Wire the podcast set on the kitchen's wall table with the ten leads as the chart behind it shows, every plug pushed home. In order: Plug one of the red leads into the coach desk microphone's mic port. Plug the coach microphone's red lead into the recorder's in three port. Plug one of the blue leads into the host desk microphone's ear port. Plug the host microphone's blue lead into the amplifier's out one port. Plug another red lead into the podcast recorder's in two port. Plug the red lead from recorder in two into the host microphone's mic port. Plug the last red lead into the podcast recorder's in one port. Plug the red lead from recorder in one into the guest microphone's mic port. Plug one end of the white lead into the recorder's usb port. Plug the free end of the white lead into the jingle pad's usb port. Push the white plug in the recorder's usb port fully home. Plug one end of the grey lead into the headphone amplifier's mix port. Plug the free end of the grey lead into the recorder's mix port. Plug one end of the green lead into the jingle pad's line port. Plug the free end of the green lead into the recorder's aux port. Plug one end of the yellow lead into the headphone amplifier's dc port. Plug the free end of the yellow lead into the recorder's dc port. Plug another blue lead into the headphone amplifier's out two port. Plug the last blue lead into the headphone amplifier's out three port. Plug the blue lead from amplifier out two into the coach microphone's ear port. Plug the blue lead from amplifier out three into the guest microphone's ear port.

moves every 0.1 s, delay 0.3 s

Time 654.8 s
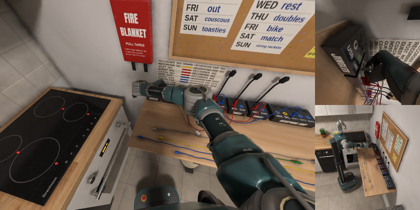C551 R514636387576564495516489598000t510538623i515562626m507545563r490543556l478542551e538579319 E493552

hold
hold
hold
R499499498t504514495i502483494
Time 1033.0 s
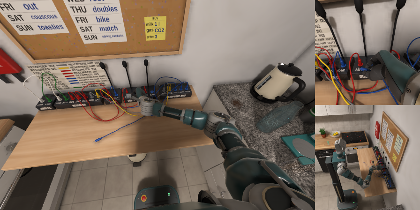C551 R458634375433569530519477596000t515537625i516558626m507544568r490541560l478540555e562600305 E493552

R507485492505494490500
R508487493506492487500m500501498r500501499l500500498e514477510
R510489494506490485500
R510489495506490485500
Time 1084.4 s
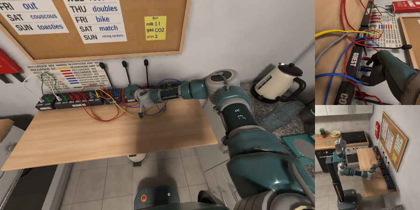C551 R463632380502564577402487513022t514521624i515573625m506543574r490540566l478539559e556563321 E493552

R505490453500498500500e515495497
R506492451e512498497
R507492450500498500500e512501496
R506492449e510502497
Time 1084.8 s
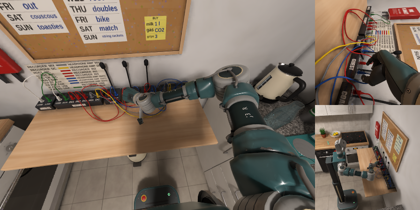C551 R464626365500564577402486512022t514521624i515573625m506543574r490540566l478539559e562559320 E493552

R507493450500498500500e507503497
R506494451500498499500e504502499
R506493455500498499500e501502499
R504495464e502504500
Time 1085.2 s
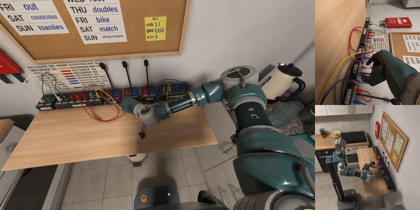C551 R466624347498564577401486509022t514521624i515573625m506543574r490540566l478539559e565560319 E493552

R503496475500499500500e501504499
R501499487e501501500
hold
hold
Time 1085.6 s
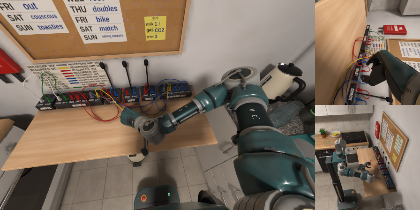C551 R469620328496564577401486506022t514521624i515573625m506543574r490540566l478539559e566561319 E493552

hold
hold
R499499498
hold
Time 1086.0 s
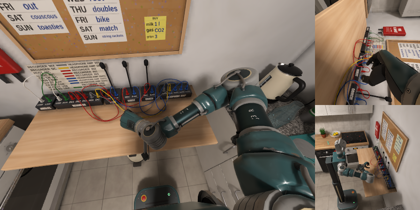C551 R470620327496564577401486506022t514521624i515573625m506543574r490540566l478539559e566561319 E493552

hold
hold
R499500499
hold
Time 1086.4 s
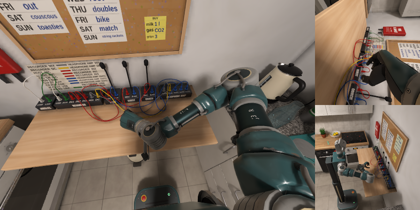C551 R470620326496564577401486506022t514521624i515573625m506543574r490540566l478539559e566561319 E493552

hold
hold
hold
hold
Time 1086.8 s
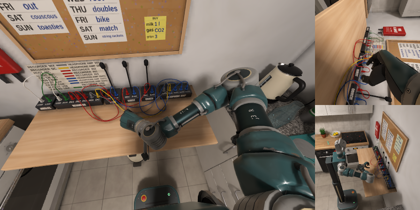C551 R470620326496564577401486506022t514521624i515573625m506543574r490540566l478539559e566561319 E493552

done
